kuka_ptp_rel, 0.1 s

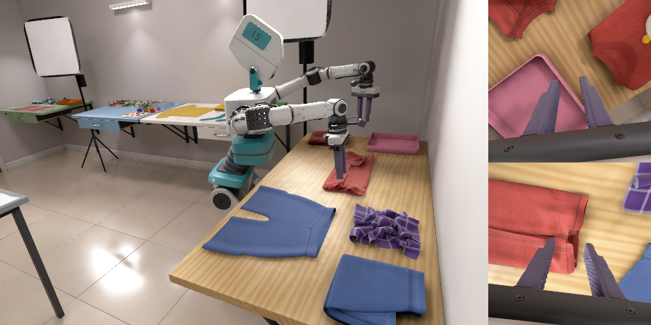R joints 124 61 -119 104 -79 84 52, 467 -340 858, 11 -2 -99, -23 -97 0, 46. L joints 112 19 -103 53 -70 98 -96, 587 180 934, 0 0 -100, -78 63 0, 32. Torso joints 212. Base. Camera 415 -1455 1369, -27 89 -38, 96 26 -8

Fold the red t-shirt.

R: PTP_REL {A1 0.10, A2 -0.44, A3 0.27, A4 0.15, A5 0.29, A6 0.19, A7 0.56}
R: GRIP(43.1)
L: PTP_REL {A1 -0.28, A2 -0.96, A3 -0.20, A4 -1.42, A5 0.12, A6 -0.02, A7 3.19}
